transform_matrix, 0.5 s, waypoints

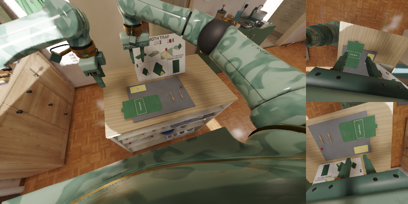R 548 -81 312, 1 0 -100, 0 100 0, 36. L 468 95 306, 1 1 -100, 100 -2 1, 54. Base. Camera 98 -20 623, 52 -16 -84, -29 -96 0
right matrix: -1.000 -0.005 0.009 0.548 -0.005 1.000 -0.002 -0.081 -0.009 -0.002 -1.000 0.312; gripper: 0.036
left matrix: 0.022 1.000 0.008 0.468 1.000 -0.022 0.007 0.095 0.007 0.008 -1.000 0.306; gripper: 0.054
base: 0.000 0.000 0.000

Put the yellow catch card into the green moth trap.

right matrix: -1.000 -0.005 0.009 0.549 -0.005 1.000 -0.001 -0.081 -0.009 -0.001 -1.000 0.268
left matrix: 0.022 1.000 0.008 0.468 1.000 -0.022 0.006 0.094 0.006 0.008 -1.000 0.263
